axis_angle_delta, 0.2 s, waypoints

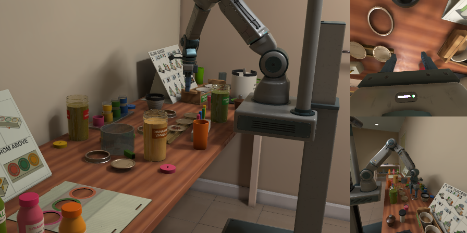R 485 -195 122, 0 0 -100, 24 -97 0, 68. Base. Camera -125 1772 569, 31 -91 -28, -94 -33 3

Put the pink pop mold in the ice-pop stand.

position: -4.0 -4.0 -0.2; rotation: 0.01 -0.05 1.00 2.0; gripper: 6.9
base: 0.0 0.0 0.0
